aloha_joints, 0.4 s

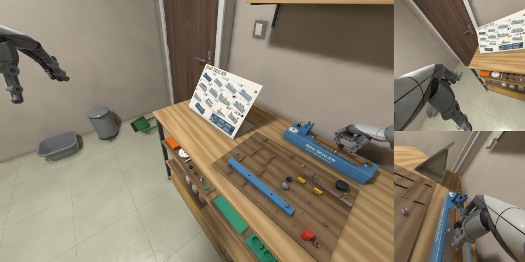R joints 47 92 -61 89 120 -31 -28, 632 -582 98, 13 9 -99, 92 36 15, 5, tips 17 36 122, 19 66 123, 7 48 68, -11 47 60. L joints 63 112 -29 132 101 -76 48, 472 399 414, 0 0 -100, -100 0 0, 104, tips 9 10 133, 25 -112 135, 6 -113 135, -11 -113 131. Torso joints 663. Base. Camera 138 5 572, 76 5 -65, 6 -100 0
[1.101, 1.951, -0.498, 2.300, 1.770, -1.325, 0.845, 1.00, 0.009, 0.010, 0.133, 0.025, -0.112, 0.135, 0.006, -0.113, 0.135, -0.011, -0.113, 0.131, 0.828, 1.608, -1.070, 1.546, 2.095, -0.547, -0.489, 0.05, 0.017, 0.036, 0.122, 0.019, 0.066, 0.123, 0.007, 0.048, 0.068, -0.011, 0.047, 0.060, 0.663, 0.000, 0.000, 0.000]

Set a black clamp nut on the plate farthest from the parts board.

[1.101, 1.954, -0.497, 2.300, 1.774, -1.324, 0.843, 1.00, 0.009, 0.010, 0.133, 0.025, -0.112, 0.135, 0.006, -0.113, 0.135, -0.011, -0.113, 0.131, 0.846, 1.342, -0.808, 0.959, 2.281, -1.098, -1.173, 0.00, 0.016, 0.045, 0.119, 0.020, 0.057, 0.120, 0.007, 0.048, 0.068, -0.011, 0.047, 0.060, 0.663, 0.000, 0.000, 0.000]
